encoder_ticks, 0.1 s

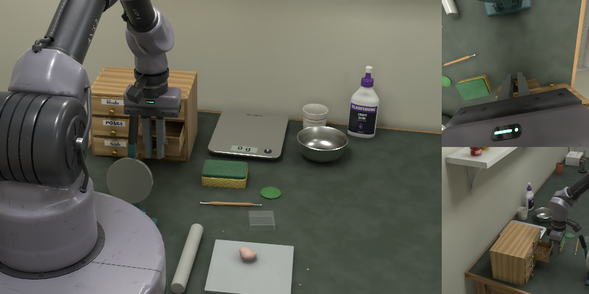R joints 1 57 83 -11 45 -16, 577 -5 828, 3 0 -100, -7 100 0, 13. Torso joints 148. Camera -734 -372 1600, 86 15 -49, 18 -98 1
2055,2693,2994,1921,2556,1861,13,148

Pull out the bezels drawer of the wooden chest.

2054,2689,3004,1903,2585,1862,0,148
